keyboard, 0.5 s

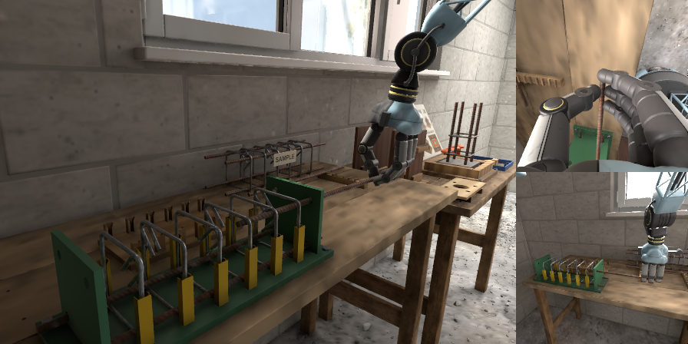R 297 213 825, -13 98 12, 70 17 -69, 3, tips 0 -13 174, 30 1 174, 0 13 178, -30 13 178. Camera 318, 0 25 97, 100 -2 0

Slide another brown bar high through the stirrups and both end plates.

> a33 r3 s34 x3 middle 0 -3 -2 ring 0 -2 0
